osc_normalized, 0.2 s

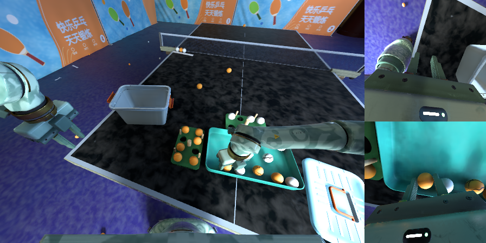R 359 -186 791, 0 0 -100, 24 -97 0, 40. L 379 348 959, 0 0 -100, 97 -22 0, 30. Base. Head 0 50. Camera 172 0 1300, 64 0 -77, 0 -100 0

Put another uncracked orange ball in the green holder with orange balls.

[0.000, 0.000, -0.003, -0.001, -0.001, 0.000, 0.29, 0.000, 0.000, 0.000, 0.000, 0.000, 0.000, 0.46, 0.000, 0.000, 0.000, 0.000, 0.000]
